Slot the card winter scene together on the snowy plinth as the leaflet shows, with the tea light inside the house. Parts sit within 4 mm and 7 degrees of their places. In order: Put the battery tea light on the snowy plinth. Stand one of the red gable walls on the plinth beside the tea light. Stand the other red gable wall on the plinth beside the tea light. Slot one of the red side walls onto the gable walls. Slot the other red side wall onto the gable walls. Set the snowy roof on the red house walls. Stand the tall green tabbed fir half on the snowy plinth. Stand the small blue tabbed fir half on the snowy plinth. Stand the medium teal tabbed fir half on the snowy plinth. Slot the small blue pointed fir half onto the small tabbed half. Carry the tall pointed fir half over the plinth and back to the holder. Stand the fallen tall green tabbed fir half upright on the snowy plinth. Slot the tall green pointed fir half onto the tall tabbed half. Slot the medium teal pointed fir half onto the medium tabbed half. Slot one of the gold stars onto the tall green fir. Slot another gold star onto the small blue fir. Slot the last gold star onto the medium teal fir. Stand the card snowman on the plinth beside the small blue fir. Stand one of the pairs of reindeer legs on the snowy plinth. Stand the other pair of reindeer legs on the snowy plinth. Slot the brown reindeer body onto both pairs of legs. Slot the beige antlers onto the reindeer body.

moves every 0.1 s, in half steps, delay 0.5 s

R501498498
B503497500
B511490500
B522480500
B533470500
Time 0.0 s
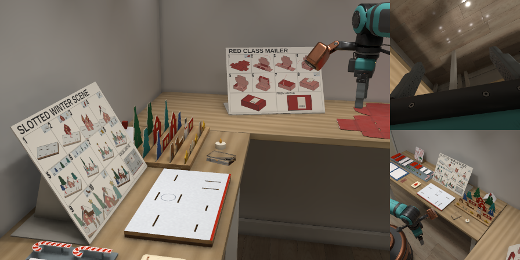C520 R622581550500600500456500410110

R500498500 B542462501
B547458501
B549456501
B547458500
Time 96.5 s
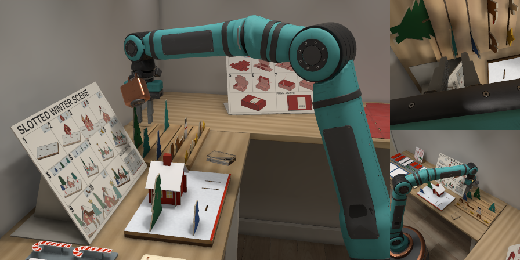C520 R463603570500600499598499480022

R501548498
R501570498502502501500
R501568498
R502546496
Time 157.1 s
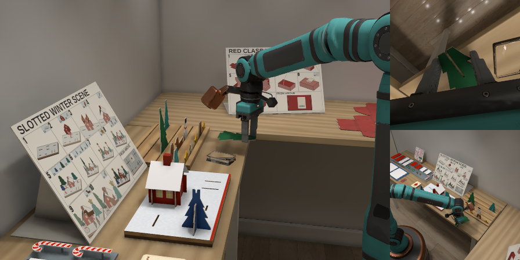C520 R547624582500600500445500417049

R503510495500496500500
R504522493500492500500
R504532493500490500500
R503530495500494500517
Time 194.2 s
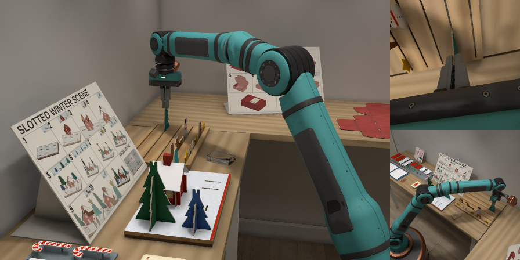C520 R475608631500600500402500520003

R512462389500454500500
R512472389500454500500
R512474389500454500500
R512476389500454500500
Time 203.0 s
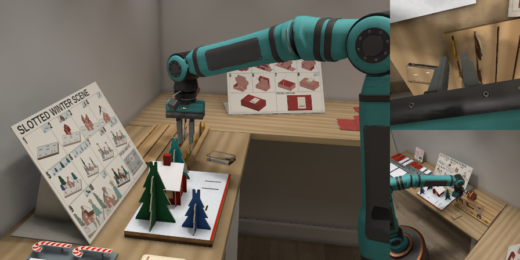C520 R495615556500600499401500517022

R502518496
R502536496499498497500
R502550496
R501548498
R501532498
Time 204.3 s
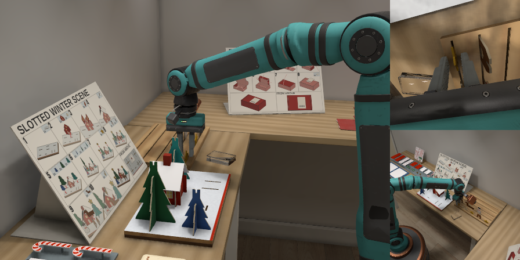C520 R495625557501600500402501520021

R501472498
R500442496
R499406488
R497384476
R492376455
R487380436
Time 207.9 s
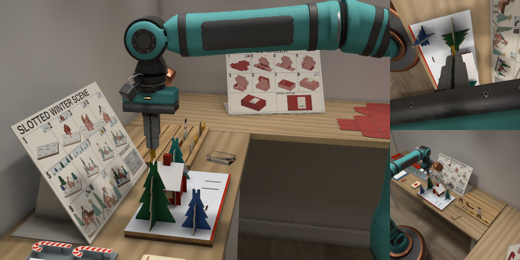C520 R478584468501600500402500520002

R503516499
hold
hold
R502498501
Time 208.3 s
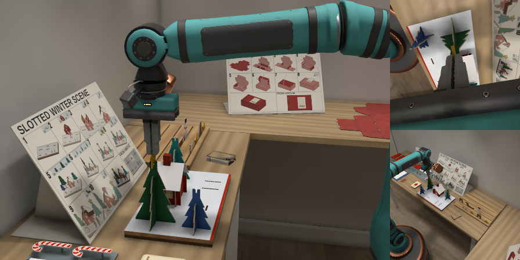C520 R478588468501600500402500520002

R502490501
hold
hold
R503494499
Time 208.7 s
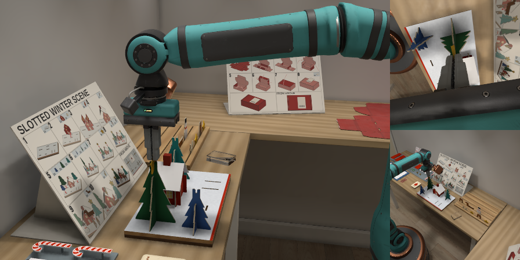C520 R478590468500600500402500520002

hold
hold
R502496501
hold
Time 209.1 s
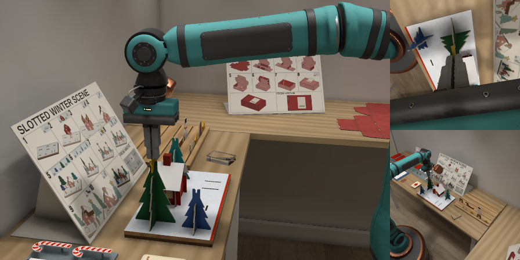C520 R478589468501600500402500520002

R502502501
R503508499
R503514499
R503514499
R502512501
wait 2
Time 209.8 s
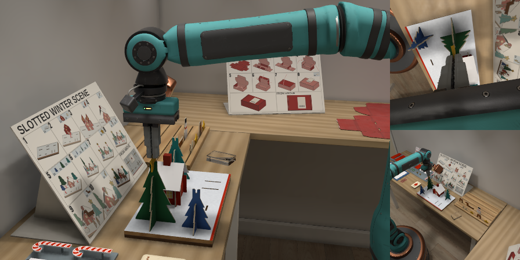C520 R478589468501600500402500520002

hold
R503512499500500500520
hold
hold
hold
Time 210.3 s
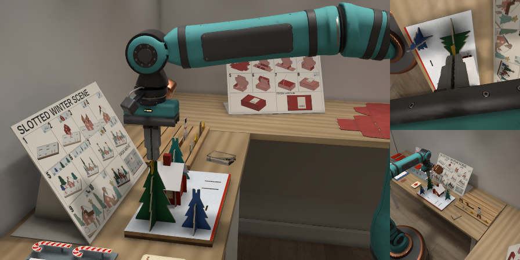C520 R478590468500600500402500520002

hold
hold
hold
R505476516
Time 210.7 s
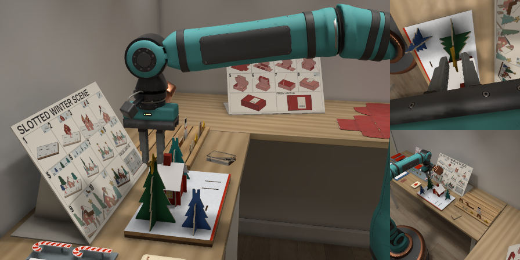C520 R478592468501600500402501520022

R509458539
R517454577
R525468609
R531488632
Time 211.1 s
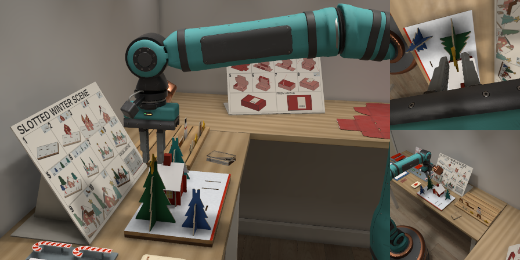C520 R478592468500600500402500520022

R533504641
R534516643
R533522642
R533526642
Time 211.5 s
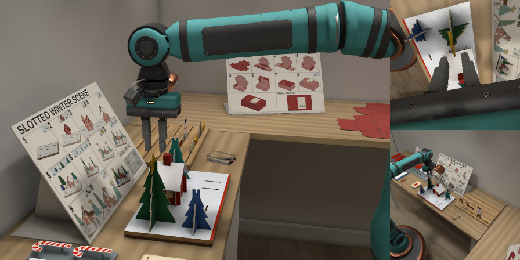C520 R480587476500600500402500520022

R533530642
R533532642
R531534641
R532532640
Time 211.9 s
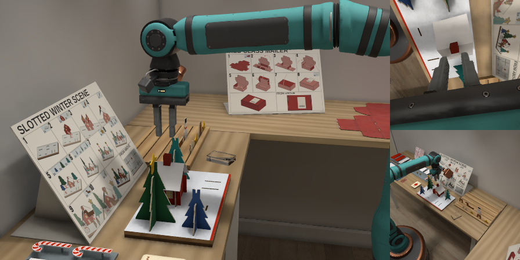C520 R484587496500600499402500520022

R532534640
R532534640
R532534640
R532534640
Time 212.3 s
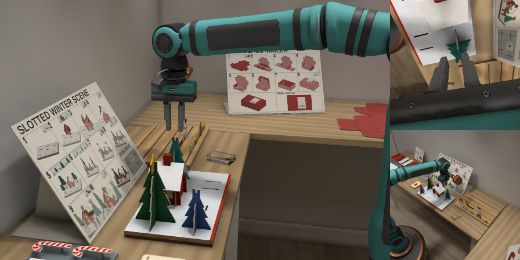C520 R489592522500600499402500520022

R532536640
R532538640
R530540639
R531544637
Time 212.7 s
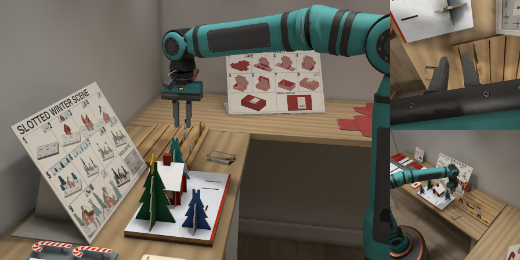C520 R493598546500600499402500520022

R529548631
R525552613
R519552587
R511538551
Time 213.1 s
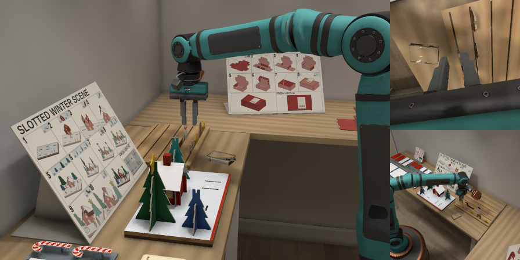C520 R497603566500600499402500520022

R506520523
hold
hold
R501498498
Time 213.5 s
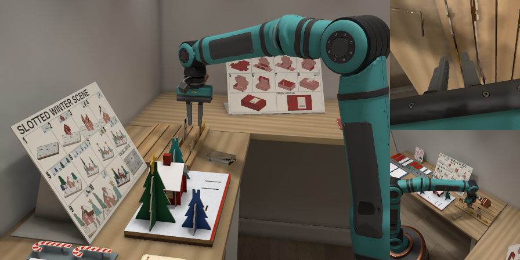C520 R502612590500600499402500520022

hold
hold
hold
R500496496
hold
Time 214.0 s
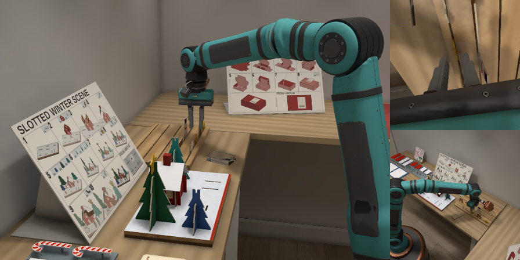C520 R503616595500600500402500520022

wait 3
R499518497
R499536497
R499552497
R501548498
R501532498
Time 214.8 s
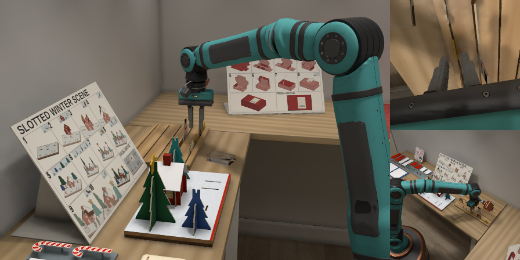C520 R503616595500600500402500520022

hold
hold
R502496496500500500478
hold
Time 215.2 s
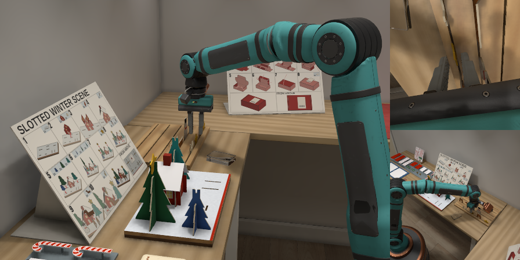C520 R503622595500600500402500520022

hold
hold
hold
hold
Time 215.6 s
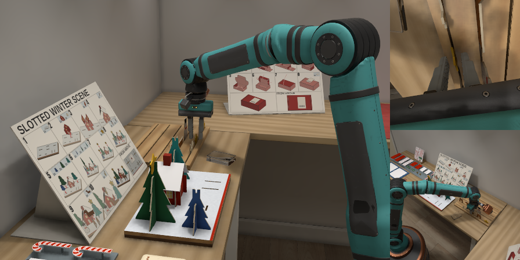C520 R503626595500600500402500520022

R500470496
R499440488
R499410463
R499400434
R498412399
R497430378
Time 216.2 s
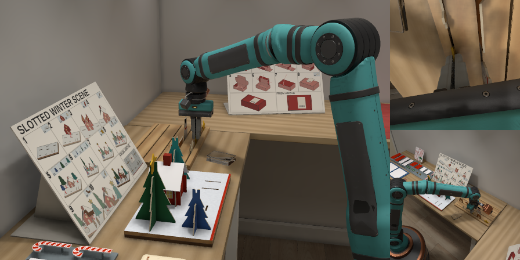C520 R503625595500600500402500520003

R499454363
R497468358
R496476355
R496480355
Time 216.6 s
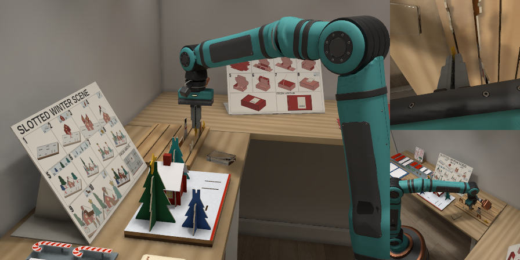C520 R503614590500600500402500520003

R497482353
R499482354
R499482354
R498482356
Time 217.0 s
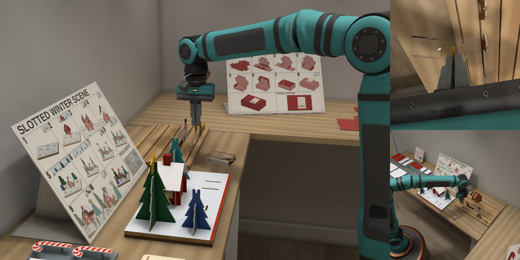C520 R503604567500600500402500520003

R496482355
R497482353
R497482353
R497482353
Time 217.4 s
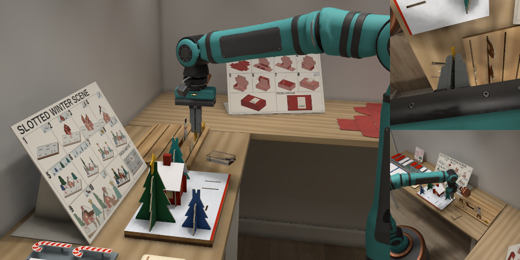C520 R502602543501600501402500520003

R496482355
R496482355
R496482355
R498482356
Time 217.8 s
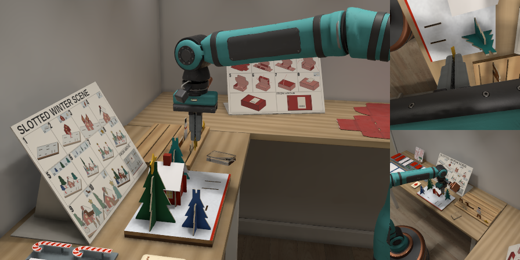C520 R502599522501600501402500520003

R499486354
R497490358
R498502372
R497510396
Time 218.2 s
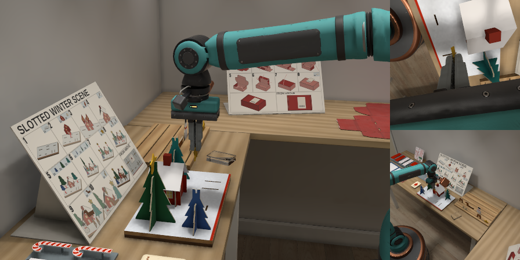C520 R502596495500600501402500520003

R499512434
hold
hold
R501498498
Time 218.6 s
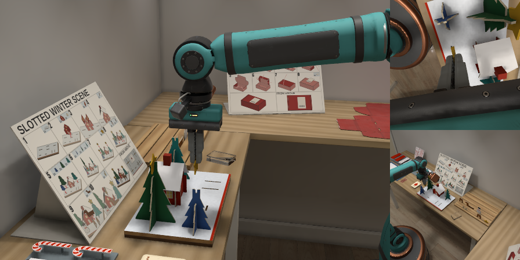C520 R502594474500600501402500520003

hold
hold
hold
hold
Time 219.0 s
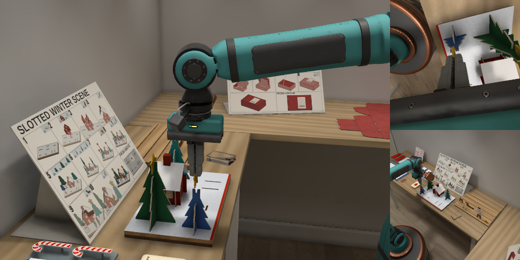C520 R502596460500600500402500520003

R502498501
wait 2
R504506500
R504512500
R504518500
R503520499
R503522499
R503524499
R502526501
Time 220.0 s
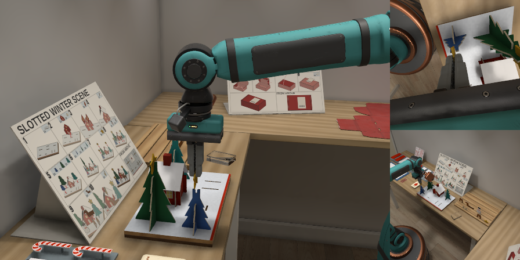C520 R502596460500600500402500520003

R502526501
hold
R503508499
hold
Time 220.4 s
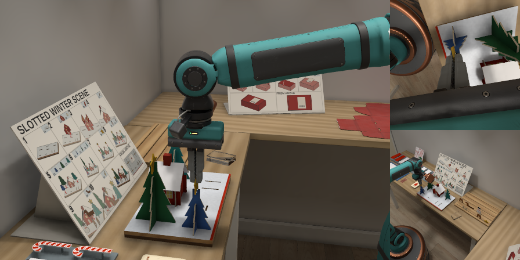C520 R502600460501600500402501520003

hold
R501498498
R501492498
R501490498
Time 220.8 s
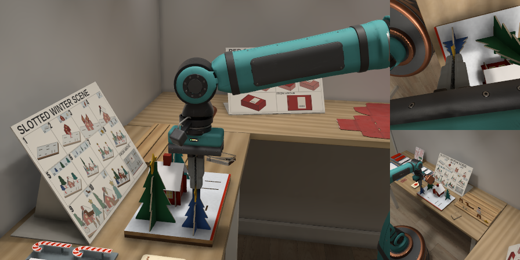C520 R502604460500600500402500520003

hold
hold
hold
hold
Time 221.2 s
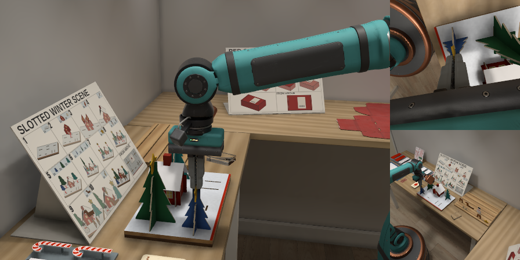C520 R502603460500600500402500520003

R502496501
hold
R502502501
R503510499
R503514499
R503514499
R502512501
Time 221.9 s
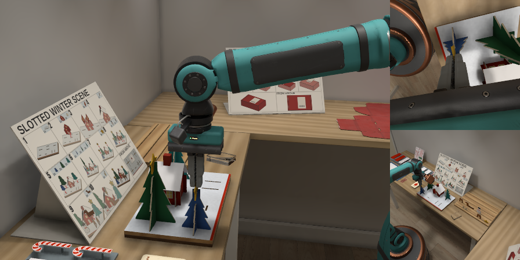C520 R502603460500600500402500520003

hold
hold
hold
R503512499500502500520
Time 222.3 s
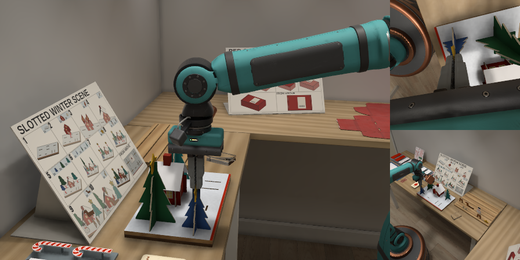C520 R502604460500600500402500520003

hold
hold
hold
hold
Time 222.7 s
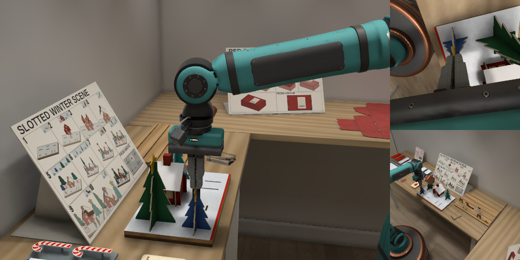C520 R502604460500600500402500520003

hold
R501474512
R503452529
R504438564
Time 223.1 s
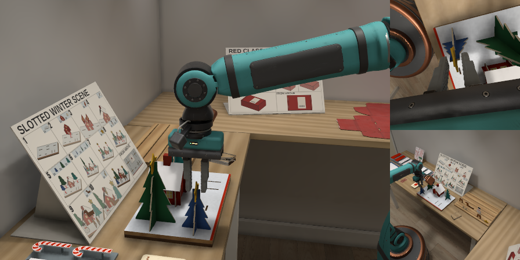C520 R502606460500600500402500521023

R508442595
R510460621
R511474635
R513490641
R512498643
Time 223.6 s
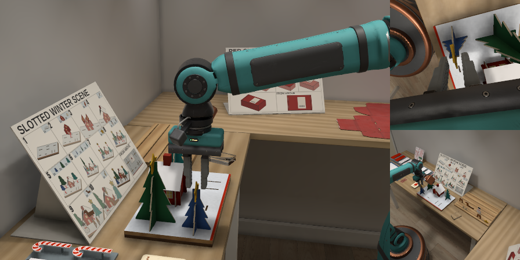C520 R502604461500600500402500521023

R512506643
R510510642
R510512642
R511514640
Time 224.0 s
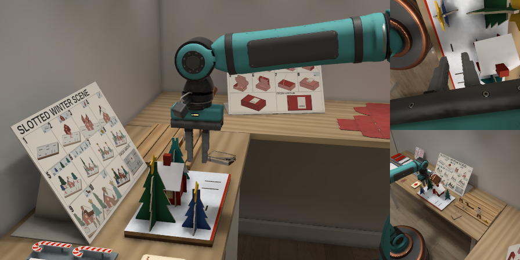C520 R503595476500600499402500521023

R511516640
R513516641
R510516642
R510516642
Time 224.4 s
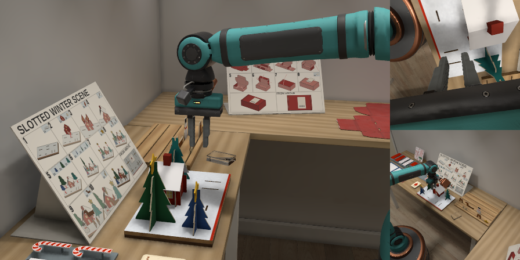C520 R504595503500600499402500521023

R510514642
R511516640
R511516640
R511516640
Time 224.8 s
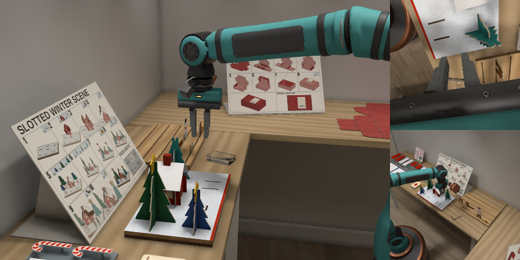C520 R505598526500600499402500521023

R511516640
R511516640
R509516639
R509516639
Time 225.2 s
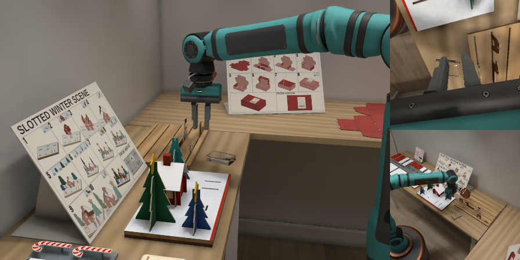C520 R506600549500600499402500521023

R509516639
R509518639502498501500
R510520637
R510522634
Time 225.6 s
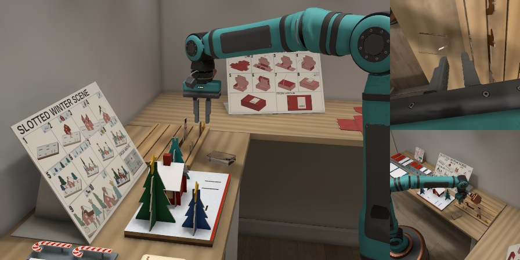C520 R508603573500600499402500521023

R510526634
R510530630
R507536613
R507540588
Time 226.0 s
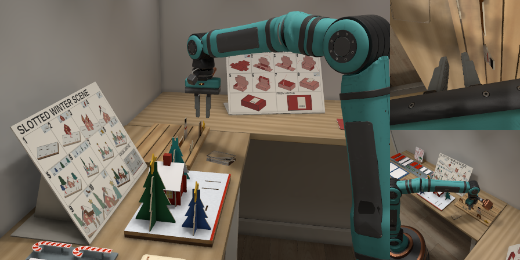C520 R509606596500600499402500520023

R505528550
R504514522
hold
hold
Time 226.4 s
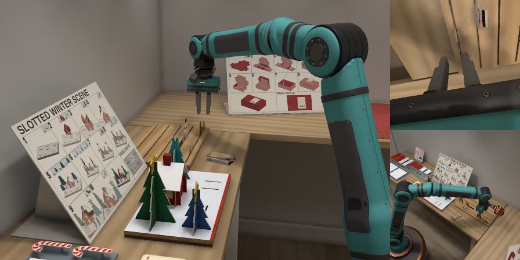C520 R510610616500600499402500520023

hold
hold
hold
R499496497
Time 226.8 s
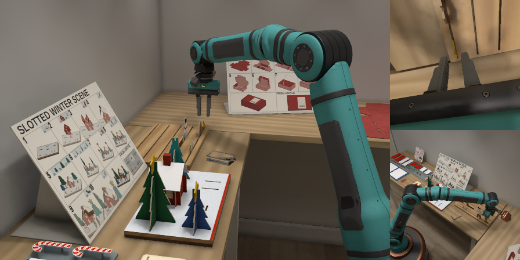C520 R510616631500600499402500520023

R500496496
hold
R500496496
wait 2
R499516497
R499534497501502498500
R499548497
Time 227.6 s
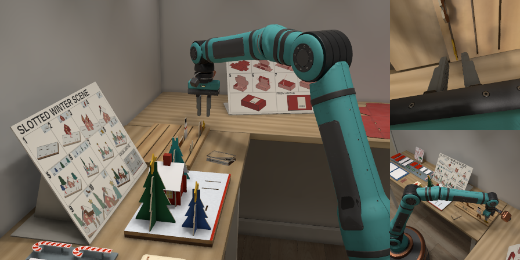C520 R510616631500600500402500520023

R501546498
R502532496500500500500
hold
hold
R501498498500500500478
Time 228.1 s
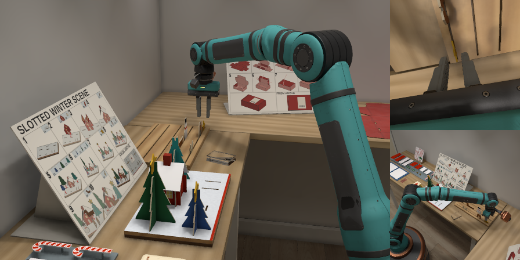C520 R510619631500600500402500520023

R501496498
hold
hold
hold
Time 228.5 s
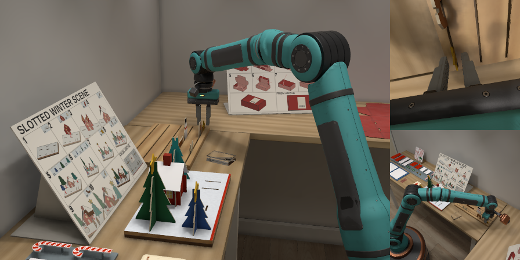C520 R510625631500600500402500521023

hold
R502468496
R499438493
R496404473
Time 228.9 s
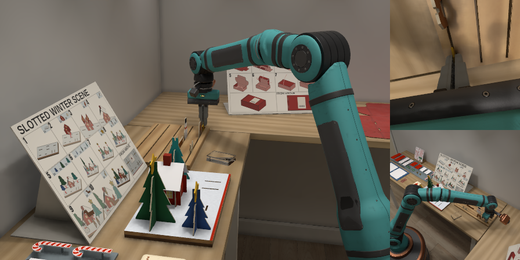C520 R510625631501600500402501521003

R489390449
R482396415
R476412392
R472436374
R471454364
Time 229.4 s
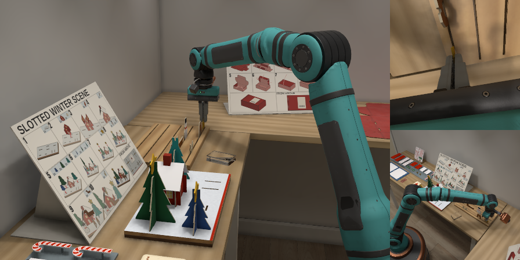C520 R510620630500600500402501521003

R469466359
R470470357
R469472359
R469472359
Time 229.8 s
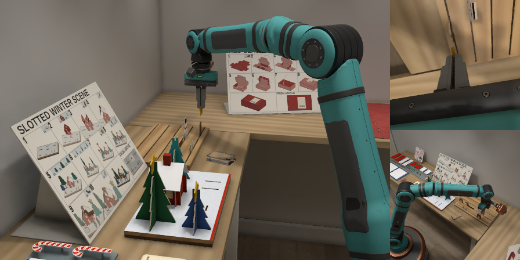C520 R507604617501600500402501521003

R469472359
R470472357
R470472357
R470472357
